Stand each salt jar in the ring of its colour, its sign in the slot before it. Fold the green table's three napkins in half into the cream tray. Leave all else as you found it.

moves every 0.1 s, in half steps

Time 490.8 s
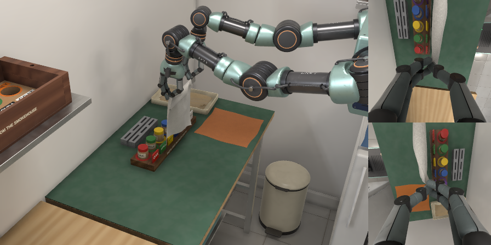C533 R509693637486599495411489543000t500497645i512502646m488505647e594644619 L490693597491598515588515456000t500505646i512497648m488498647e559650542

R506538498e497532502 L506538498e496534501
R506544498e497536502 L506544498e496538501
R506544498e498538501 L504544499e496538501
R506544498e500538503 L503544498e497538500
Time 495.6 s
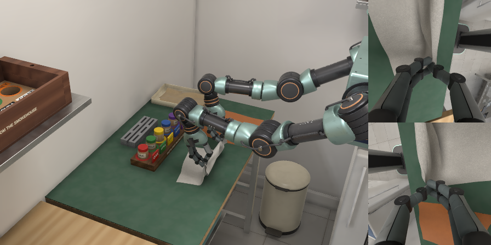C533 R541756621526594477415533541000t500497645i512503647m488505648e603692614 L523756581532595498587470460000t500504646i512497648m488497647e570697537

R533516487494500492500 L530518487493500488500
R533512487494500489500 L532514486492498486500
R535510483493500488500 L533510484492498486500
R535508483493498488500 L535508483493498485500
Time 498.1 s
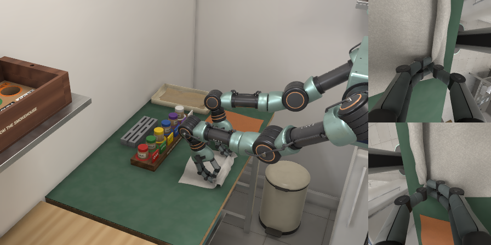C533 R550771618529592475416537540000t500498645i512503647m488505648e608700612 L531771578538592495585463462000t500504645i512496648m488497647e573702535

R497498500
R500496500 L500496500
hold
hold
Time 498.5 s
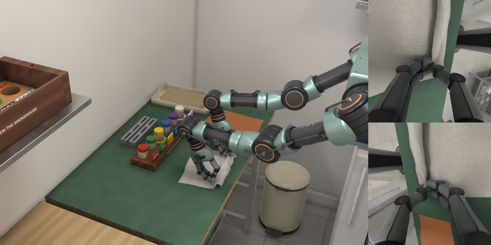C533 R549771618529592475416537540000t500498645i512503647m488505648e608699612 L530771578538592495585463462000t500504645i512496648m488497647e572701535

hold
Rt500516490i500487493m500484492 Lt500482490i500516491m500514492
Rt500500496i500502497m500499496 Lt500499496i500500496m500499497
Rt500481500i500517500m500516499 Lt500518500i500485498m500484499
Rt500476502i500522501m500521500 Lt500523501i500477500m500478500
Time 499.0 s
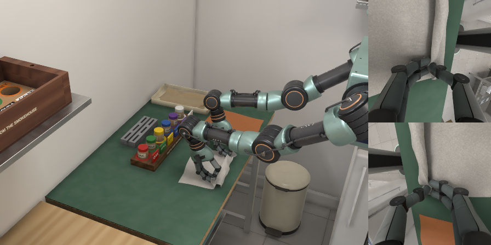C533 R549771618529592475416537540007t500488644i512511646m488512646e608699612 L530771578538592495585463462006t500513645i512489646m488490646e572701535

Rt500476502i500523501m500520501 Lt500524501i500477500m500477500
Rt500488500i500513500m500511500 Lt500512500i500486500m500486500
Rt500496500i500505500m500507500 Li500495500m500494500
Rm500506501 Lm500497501
R502498499m500506501 Lm500497501
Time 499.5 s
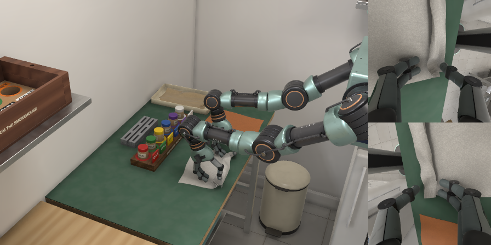C533 R549771618529592475416537540037t500472646i512527647m488524646e608699612 L531771578538592495585463462039t500529645i512472647m488474646e572701535

Rm500507501 L502496499
R502496499 L502494499m500496501
R502492499m500507502 L502494499m500496501
R503492500m500507502 L502492499
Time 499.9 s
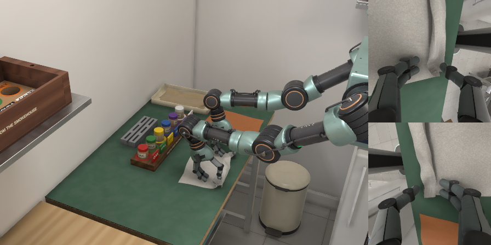C533 R549770618529592475416537540039t500472646i512527647m488528647e608699612 L530770578538592495585463462041t500529645i512472647m488471647e572701535

R503490500 L502490499m500499500
R503490500 L504488499m500501500
R502488499m500501500 L504488499
R502484499m500496499 L502486499
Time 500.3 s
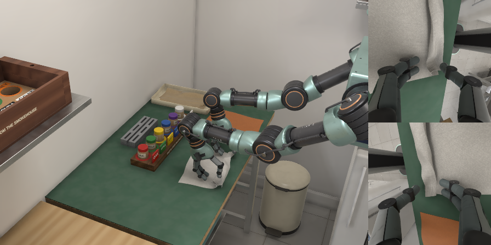C533 R549769618529592475416537540041t500472646i512527647m488532648e608699612 L530768578538592495585463462041t500529645i512472647m488471647e573702535

R501480502 L499480498
R500478503m500496499 L497478500
R498476504 L496476501
R498476504m500499500 L496476501
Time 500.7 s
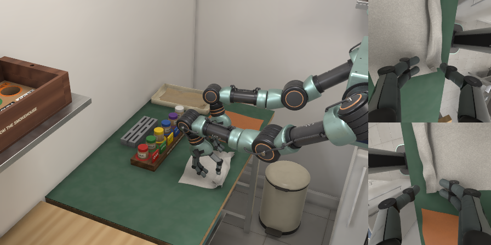C533 R548764619529592475416537540038t500472646i512527647m488527646e608699612 L529764578538592495585463462041t500529645i512472647m488472647e572701535

R500480503 L496480498500500503500
R498484501498502501500 L498484497501500504500
R499488498497502500500 L498488494503500508500
R499490498497502500500 L498490491504500509500
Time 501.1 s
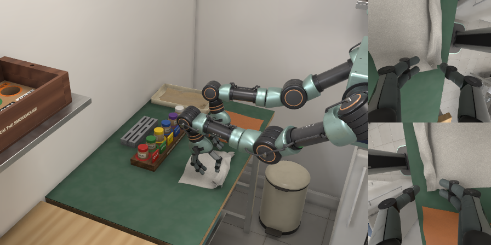C533 R547762619529592474417538540038t500472646i512527647m488527647e607698613 L528761578534594496586467461041t500529645i512472647m488472647e573702535

R499490496494502499500 L499492488504500509500
R498490494 L496492485504502509500
R497490492496500501500 L493492485504502509500
R496492491496502501500 L493492480504500509500
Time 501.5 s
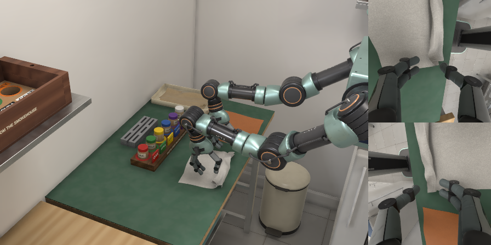C533 R546760618529591470417539540038t500472646i512527647m488527647e606696614 L526760575528596499588474460041t500529645i512472647m488472647e577707533

R497494490496502498500 L491492479506500511500
R497494490496502498500 L492494476506500511500
R496494488 L492496476504500509500
R497496487496502501500 L493496478503500508500
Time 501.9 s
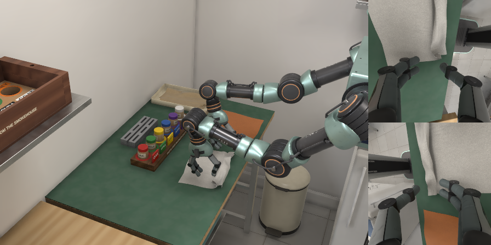C533 R544760616529590468418541540038t500472646i512527647m488527647e604693615 L524759571522597502589481459041t500529645i512472647m488472647e580711529

R499496488 L495496481503500508500
R500496493 L497496487
L500498493501500502500
hold
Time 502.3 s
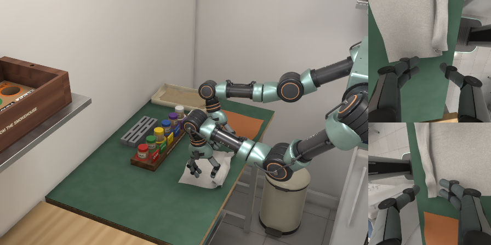C533 R543759615529590466418541540038t500472646i512527647m488527647e603692615 L523759568519598504590484459041t500529645i512472647m488472647e581713527

hold
L503498500
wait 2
R506498498 L503498500
hold
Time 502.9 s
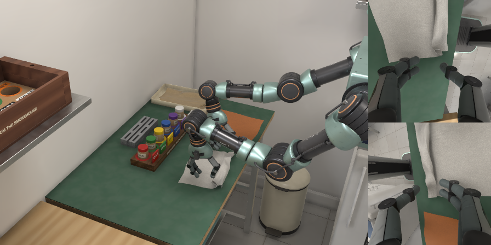C533 R544760615529590466418541540038t500472646i512527647m488527647e603692615 L523759569519598504590484459041t500529645i512472647m488472647e581713527

L503498500
hold
hold
B499500500
B490499501
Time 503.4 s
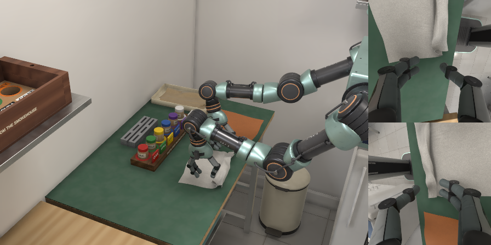C533 R544760615529590466418541540038t500472646i512527647m488527647e603692615 L523759569519598504590484459041t500529645i512472647m488472647e581713527

R504496499 B475499503
B462498505
B460498505
B469498504
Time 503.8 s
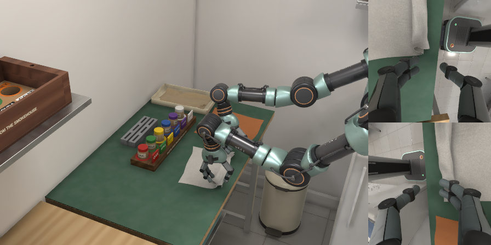C533 R557759607529590467417541539038t500472646i512527647m488527647e615693609 L537759561519598505590485460041t500529645i512472647m488472647e593713521

R503498500499500498500 B485499502
R492506506
hold
hold
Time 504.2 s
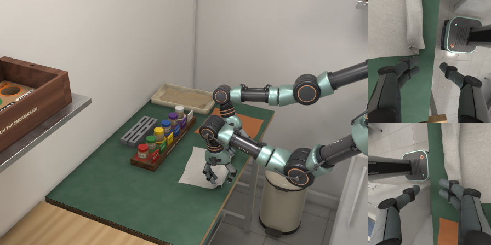C533 R557760607530589466418542538038t500472646i512527647m488527647e617691608 L537760561519598504590484460041t500529645i512472647m488472647e596712520

R506494498
hold
hold
hold
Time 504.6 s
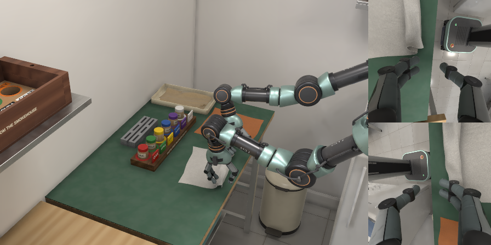C533 R558759606530589466418542538038t500472646i512527647m488527647e617692608 L539759560519598505590485460041t500529645i512472647m488472647e596713520

hold
hold
hold
R503496500502500503500 L503496500
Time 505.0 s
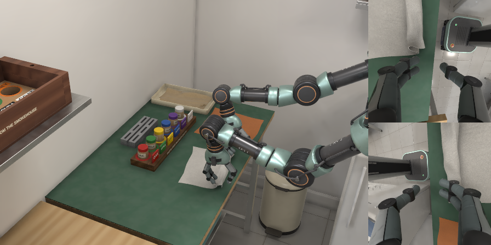C533 R557760607530589466418542538038t500472646i512527647m488527647e617691608 L538759561519598504590484460041t500529645i512472647m488472647e596713520

R500496503504500505500 L501496504501500502500
R496496508506500508500 L496498508500500503500
R491498512507498510500 L493500513501500504500
R488500514510498513500 L491500514501502504500
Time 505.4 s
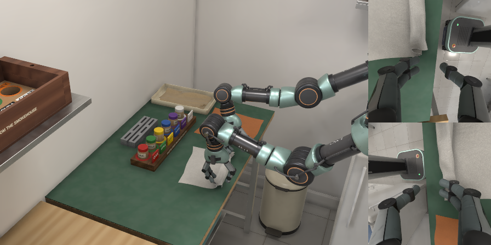C533 R556760609526592470416536540038t500472646i512527647m488527647e618693607 L537759562517598505591486460041t500529645i512472647m488472647e596712521

R485498517511498514500 L492500516501502504500
R487498515513500513500 L492498516501500504500
R487498515514500515500 L492500516502500506500
R488502514514498515500 L492502516
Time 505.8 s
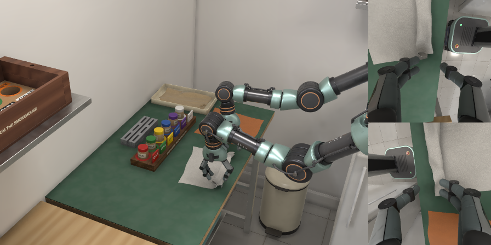C533 R552760612517596478413525542038t500472646i512527647m488527647e620697605 L534760566514599505591489459041t500529645i512472647m488472647e595710523

R488502514512498516500 L495502516501502504500
R488502514512498516500 L495502516500500507500
R490504513512500516500 L495504514500500507500
R493508510511500514500 L497510512502500506500
